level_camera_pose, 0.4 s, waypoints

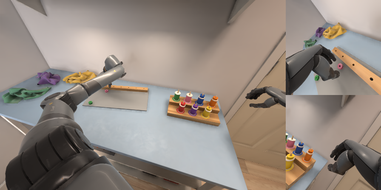R 526 369 396, -18 87 47, 7 -46 88, 23, tips 17 27 123, 25 66 125, 6 66 125, -14 67 121. L -266 469 677, 0 100 0, 92 0 -39, 35, tips 17 -21 124, 26 -73 125, 6 -72 125, -13 -40 67. Base. Head 41 40. Camera 548, 0 64 77, 100 0 0
R631592349482587547507454588023t500500500i500500500m500500500r500500500 L434617419500600500592500461035t500500500i500500500m500500500r500500500 B500500500 E500500

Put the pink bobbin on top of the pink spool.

Rr499500500 L429623421500600500592500461035
